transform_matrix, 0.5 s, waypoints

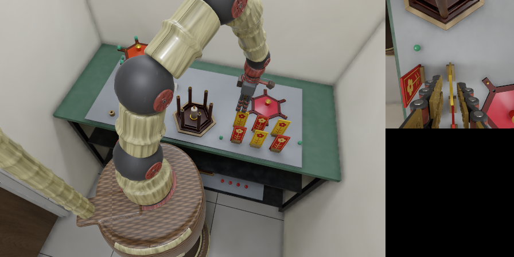R 348 -436 190, 0 1 -100, 90 -44 0, 22. Base. Camera -259 -82 1039, 52 -11 -84, -19 -98 2
matrix: 0.435 0.900 0.004 0.348 0.900 -0.435 0.011 -0.436 0.011 -0.001 -1.000 0.190; gripper: 0.022
base: 0.000 0.000 0.000

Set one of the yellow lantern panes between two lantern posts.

matrix: 0.408 0.913 -0.004 0.343 0.913 -0.408 0.001 -0.449 -0.001 -0.004 -1.000 0.184
